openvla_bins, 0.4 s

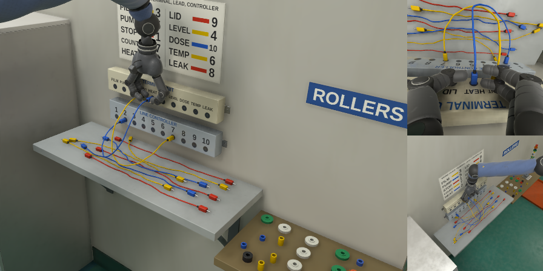R -190 -119 1351, -7 83 56, -82 -36 43, 25, tips 0 -25 159, 15 23 160, -15 22 159. Base. Camera 697, 5 -90 -43

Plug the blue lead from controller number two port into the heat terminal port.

116 118 104 129 119 123 44 128 129 128 128 128 128 128 127 128 128 128 128
